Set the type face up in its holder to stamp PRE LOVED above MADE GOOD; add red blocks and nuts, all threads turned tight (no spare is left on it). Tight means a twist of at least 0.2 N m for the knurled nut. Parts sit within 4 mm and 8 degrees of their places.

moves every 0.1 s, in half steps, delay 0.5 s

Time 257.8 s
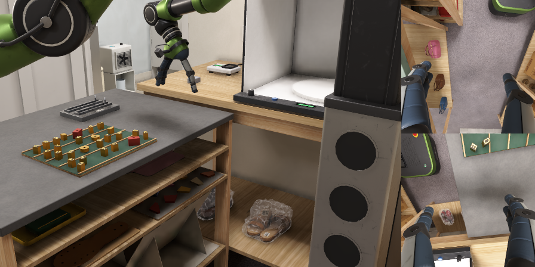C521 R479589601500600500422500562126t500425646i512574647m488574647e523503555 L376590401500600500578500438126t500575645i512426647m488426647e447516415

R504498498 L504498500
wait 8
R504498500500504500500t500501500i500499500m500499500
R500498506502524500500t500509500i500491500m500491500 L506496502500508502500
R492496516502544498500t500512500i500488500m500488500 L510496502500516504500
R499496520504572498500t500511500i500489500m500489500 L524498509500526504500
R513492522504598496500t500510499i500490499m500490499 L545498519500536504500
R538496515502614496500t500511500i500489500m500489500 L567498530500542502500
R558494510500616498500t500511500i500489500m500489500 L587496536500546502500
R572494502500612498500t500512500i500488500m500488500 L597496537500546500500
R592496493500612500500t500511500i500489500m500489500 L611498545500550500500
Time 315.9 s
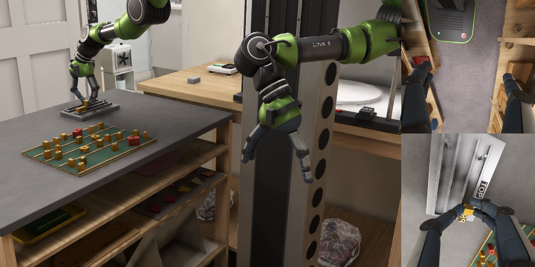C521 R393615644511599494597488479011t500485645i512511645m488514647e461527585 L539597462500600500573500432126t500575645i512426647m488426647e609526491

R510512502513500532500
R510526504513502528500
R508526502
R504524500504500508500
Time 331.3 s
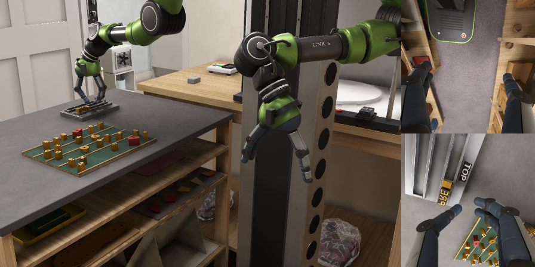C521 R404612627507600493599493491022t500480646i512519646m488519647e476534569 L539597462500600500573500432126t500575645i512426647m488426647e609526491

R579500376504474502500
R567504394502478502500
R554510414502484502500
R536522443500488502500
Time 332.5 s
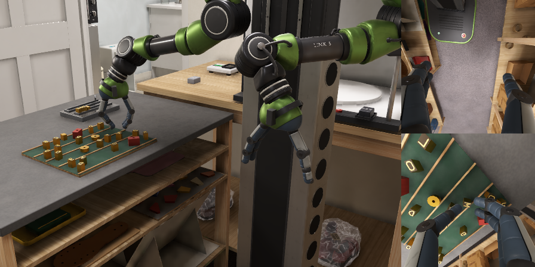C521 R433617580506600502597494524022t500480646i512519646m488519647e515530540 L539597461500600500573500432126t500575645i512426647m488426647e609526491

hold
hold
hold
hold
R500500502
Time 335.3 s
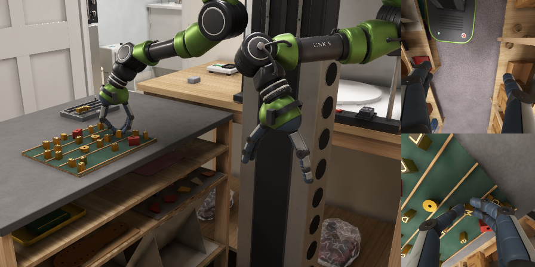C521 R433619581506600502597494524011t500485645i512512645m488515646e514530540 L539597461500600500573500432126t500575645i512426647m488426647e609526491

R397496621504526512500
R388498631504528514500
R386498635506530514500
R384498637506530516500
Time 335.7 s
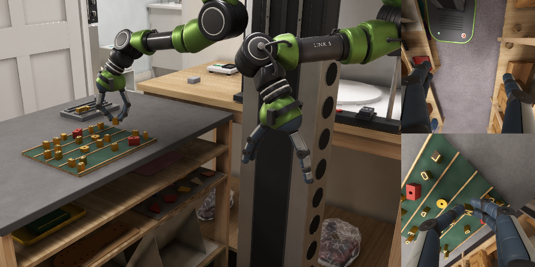C521 R428610587504600501598496519011t500485645i512512645m488515646e509532541 L539597461500600500573500432126t500575645i512426647m488426647e609526491

R386498635506530516500
R389496629508528514500
R395496621508526514500
R411498604508522512500
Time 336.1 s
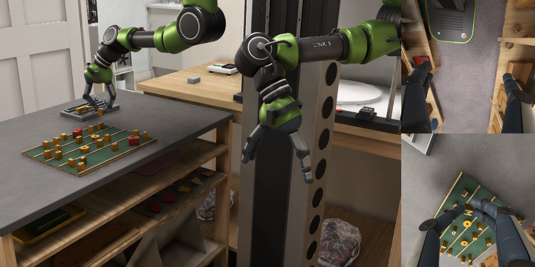C521 R411609607497600503600503505011t500485645i512512645m488515646e492535553 L539597461500600500573500432126t500575645i512426647m488426647e609526491

R428504584506518510500
R453514555504512506500
R473522533504508504500
R490524512502504502500
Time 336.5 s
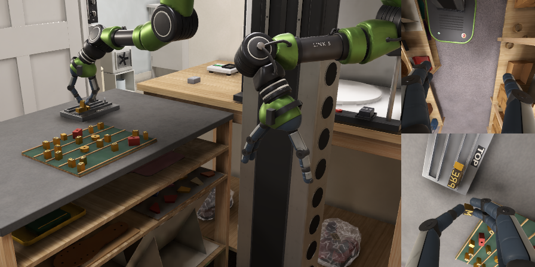C521 R391609629490599508599511488011t500485645i512512645m488515646e474534569 L539597461500600500573500432126t500575645i512426647m488426647e609526491

R498518504
R502512500
hold
hold
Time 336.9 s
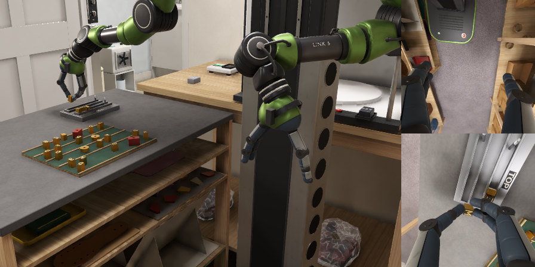C521 R379610643486598512596516478011t500485645i512512645m488515646e464530579 L539597462500600500573500432126t500575645i512426647m488426647e609526491

R502498498
hold
hold
hold
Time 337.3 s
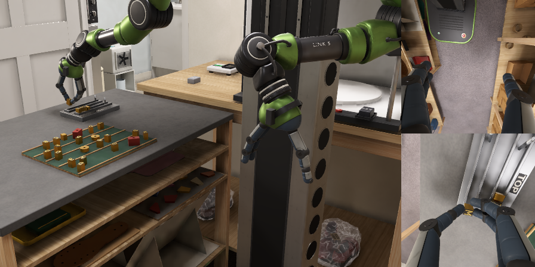C521 R378614644486598512596517477011t500485645i512512645m488515646e462529580 L539597461500600500573500432126t500575645i512426647m488426647e609526491

hold
hold
hold
R502496498
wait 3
R502496500498498500500
R500496502496496498500
R500502504
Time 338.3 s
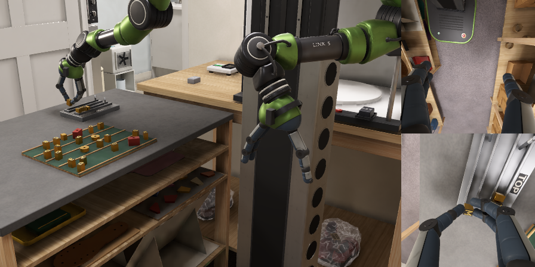C521 R378614644486598512596517477011t500485645i512512645m488515646e462529580 L539597462500600500573500432126t500575645i512426647m488426647e609526491

R500512502
R502518500
R502518498
R502512498
R504508496
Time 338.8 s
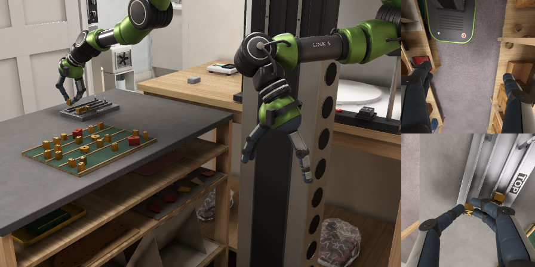C521 R378614645486598511596516479011t500485645i512512645m488515646e462529581 L539597461500600500573500432126t500575645i512426647m488426647e609526491

R506504496498500498500
R504504498496500494500
R500504500490500486500
R494506502485500478500
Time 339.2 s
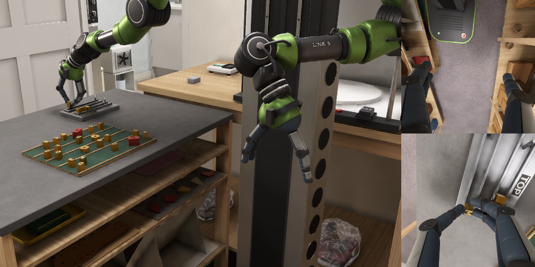C521 R378617645487599510596515479011t500485645i512512645m488515646e460528582 L539597462500600500573500432126t500575645i512426647m488426647e609526491

R490506502481500475500
R490508502481500475500
R494504500485500480500
R496502498492500488500
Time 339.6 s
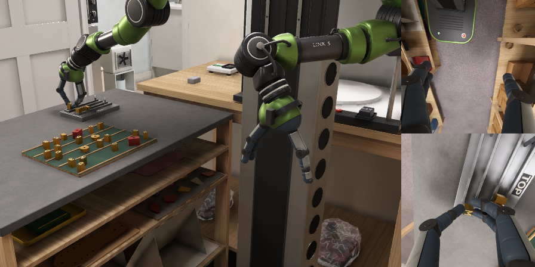C521 R378618644488599509597513478011t500485645i512512645m488515646e459527584 L539597461500600500573500432126t500575645i512426647m488426647e609526491

R500498496496500494500
R500498498
hold
hold
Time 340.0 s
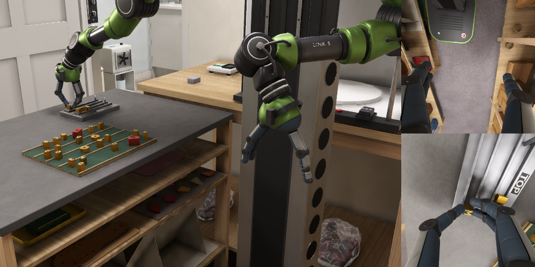C521 R377620645502600499597498478011t500485645i512512645m488515646e448519592 L539597462500600500573500432126t500575645i512426647m488426647e609526491

hold
Rt500502500m500496499
Rt500501500m500499500
Rt500499500i500501500m500501500
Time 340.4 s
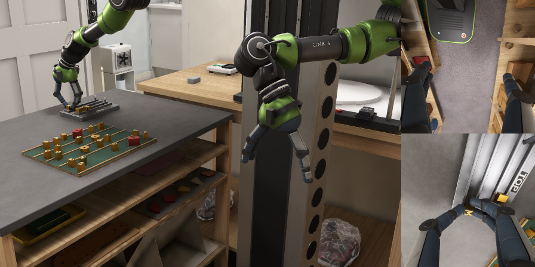C521 R376620644506600496597493478011t500485645i512512645m488515646e445517594 L539597461500600500573500432126t500575645i512426647m488426647e609526491

Rt500497500i500503500m500502500
Rt500496500i500504500m500503499
hold
Ri500503500m500502500
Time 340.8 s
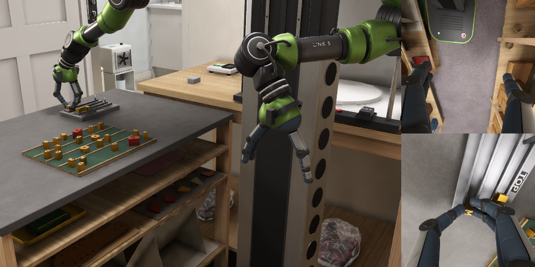C521 R376620644506600496597493478011t500485645i512512645m488515647e445517594 L539597461500600500573500432126t500575645i512426647m488426647e609526491

Rt500499500i500503500
Rt500499500i500503501
hold
Rt500499501
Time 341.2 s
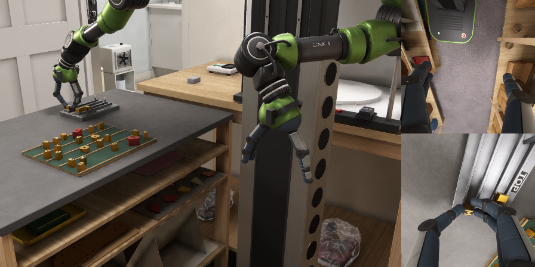C521 R376620644506600496597493478017t500482645i512514645m488517646e445517594 L539597462500600500573500432126t500575645i512426647m488426647e609526491

hold
Ri500501500
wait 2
R502488498
R502476498
R502460498
R506452494
R514458484
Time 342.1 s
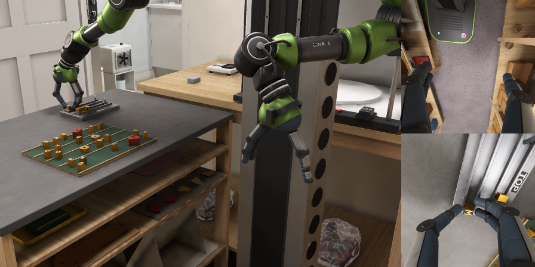C521 R376620644506600496597493478022t500480646i512519646m488519647e445517594 L539597462500600500573500432126t500575645i512426647m488426647e609526491

R525474467500498500500
R544488441
R562496414502496500500
R583498388
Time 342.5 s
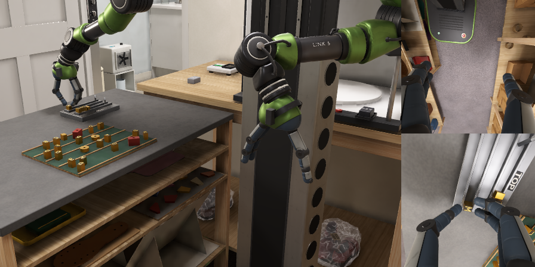C521 R376615644506600496597493478022t500480646i512519646m488519647e449520591 L539597462500600500573500432126t500575645i512426647m488426647e609526491

R594498369502496500500
R604498357500496500500
R608500353500494500500
R608500351
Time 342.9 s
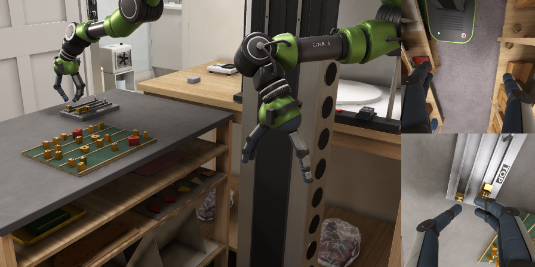C521 R382612636506600497598493479022t500480646i512519646m488519647e459528581 L539597462500600500573500432126t500575645i512426647m488426647e609526491

R608500353500496500500
R602500359500496500500
R596502367500496500500
R583504388500496500500
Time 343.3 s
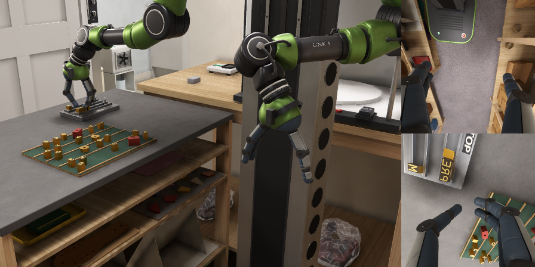C521 R399611613506600498598494481022t500480646i512519646m488519647e481535562 L539597461500600500573500432126t500575645i512426647m488426647e609526491

R568510410500496500500
R544522441
R525532463
R512534482
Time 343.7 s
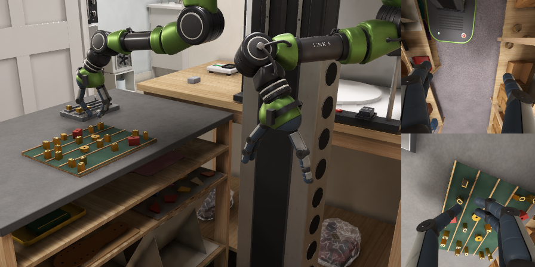C521 R418611587506600499599494484022t500480646i512519646m488519647e504534549 L539597461500600500573500432126t500575645i512426647m488426647e609526491

R504526494
hold
hold
hold
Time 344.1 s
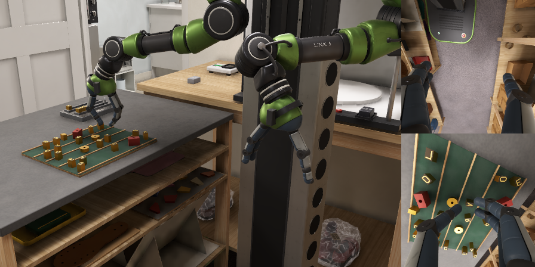C521 R426615576506600499599494486022t500480646i512519646m488519647e516531547 L539597461500600500573500432126t500575645i512426647m488426647e609526491

hold
hold
hold
hold
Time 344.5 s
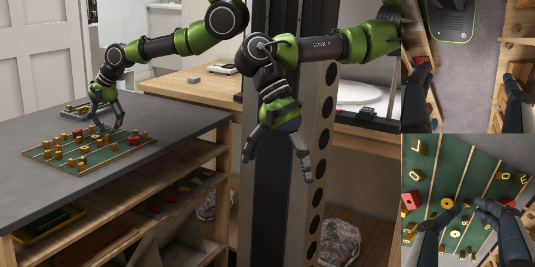C521 R426618576506600499599494486022t500480646i512519646m488519647e516531547 L539597461500600500573500432126t500575645i512426647m488426647e609526491

hold
hold
R498502502
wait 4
R500504502
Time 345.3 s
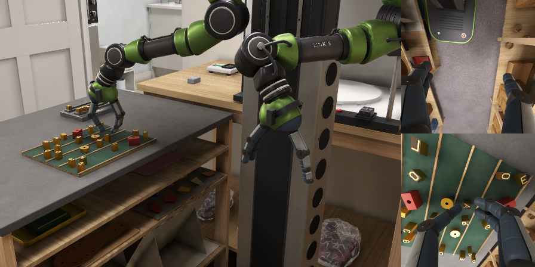C521 R426618576506600499599494486022t500480646i512519646m488519647e516531547 L539597461500600500573500432126t500575645i512426647m488426647e609526491

R500510502
R500518502
R500522502t500505500i500496500m500496500
R502522500t500506500m500495500
R502518500t500506500i500496500m500495500
R500512500i500496500m500496500
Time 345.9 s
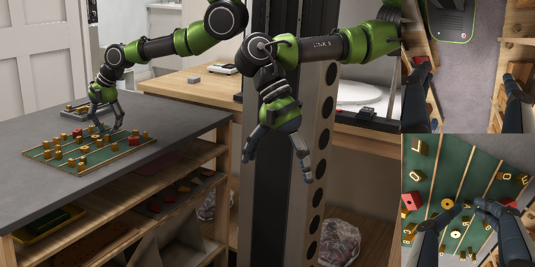C521 R425619576506600499599494486022t500480646i512519646m488519647e515531547 L539597461500600500573500432126t500575645i512426647m488426647e609526491

Rt500503499i500499500m500498499
Rt500505497i500499499m500496498
Rt500504498i500499499
Rt500505498i500498499m500494498
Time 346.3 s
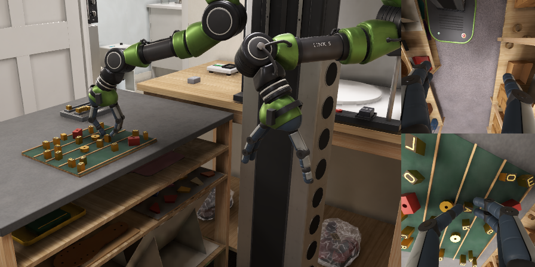C521 R425622576506600499599494486015t500484646i512516646m488516647e514531548 L539597461500600500573500432126t500575645i512426647m488426647e609526491

Rt500504499
hold
hold
R502490500
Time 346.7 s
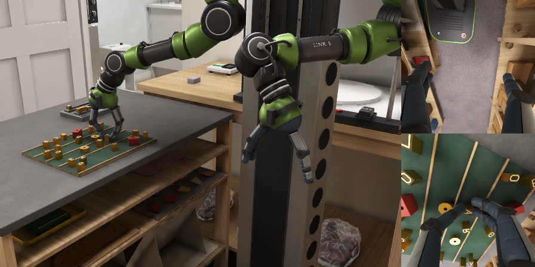C521 R425623576506600499599494486011t500486645i512514646m488516647e514531548 L539597461500600500573500432126t500575645i512426647m488426647e609526491

R502476500
R500458502
R498446506
R490440516502502500500
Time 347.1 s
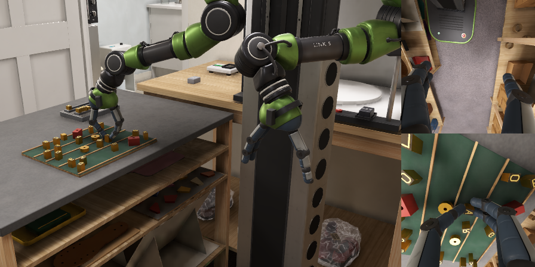C521 R425623576506600499599494486011t500487645i512513645m488516647e514531548 L539597461500600500573500432126t500575645i512426647m488426647e609526491

R479440533502502502500
R460454561504502506500
R442472588504502508500
R427488614506504510500
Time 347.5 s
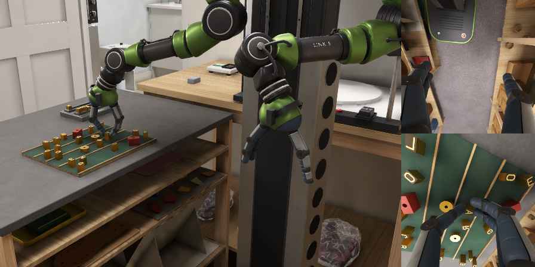C521 R425619576506600499599494486011t500487645i512512645m488516647e516531547 L539597461500600500573500432126t500575645i512426647m488426647e609526491

R414496632506506510500
R408498645508506512500
R404498651508506514500
R404498653508506514500
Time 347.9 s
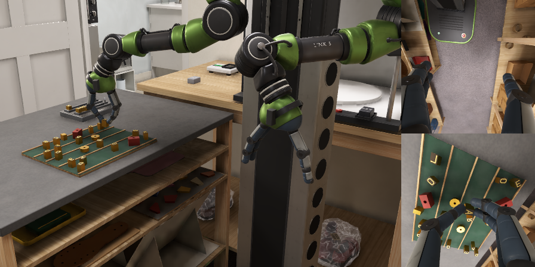C521 R420609585503600501599497484010t500487645i512512645m488516647e511532546 L539597461500600500573500432126t500575645i512426647m488426647e609526491

R406498651508506514500
R410498645508506514500
R416498636508504512500
R427498616508504510500
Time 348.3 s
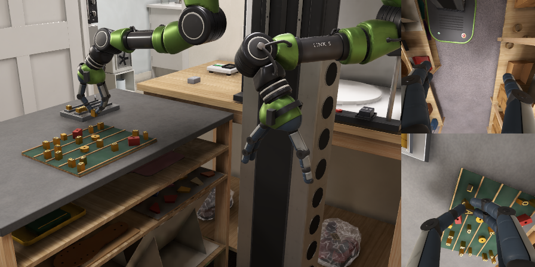C521 R405609608497600504598504481010t500487645i512512645m488516647e493535554 L539597461500600500573500432126t500575645i512426647m488426647e609526491

R442500592506504508500
R462510561
R479520537504502504500
R490522516
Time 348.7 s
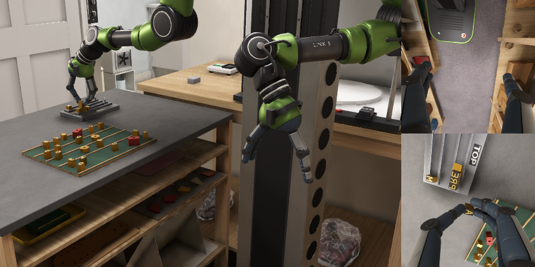C521 R390609630490599508597511479010t500487645i512512645m488516647e474534569 L539597461500600500573500432126t500575645i512426647m488426647e609526491

R498518504
R500510500
hold
hold
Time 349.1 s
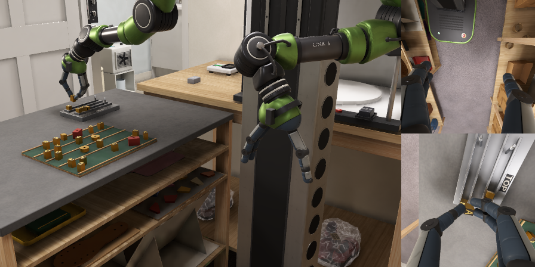C521 R380610645487598511596516477010t500487645i512512645m488516647e464530580 L539597462500600500573500432126t500575645i512426647m488426647e609526491

hold
hold
hold
hold
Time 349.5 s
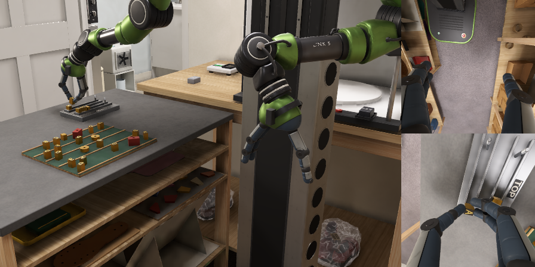C521 R379613647486598512596516477010t500487645i512512645m488516647e462529581 L539597461500600500573500432126t500575645i512426647m488426647e609526491

hold
hold
R504496498
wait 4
R500498502498498500500
R498498504496496498500
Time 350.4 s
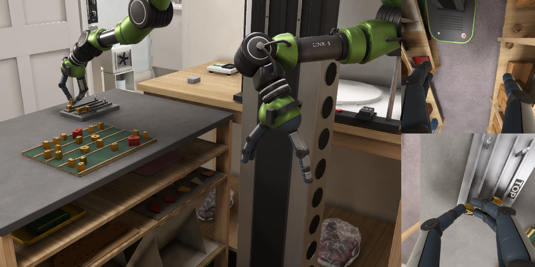C521 R380614647486598512596517477010t500487645i512512645m488516647e463529581 L539597462500600500573500432126t500575645i512426647m488426647e609526491

R498506504
R500514502
R502518500
R502516500
R504512498
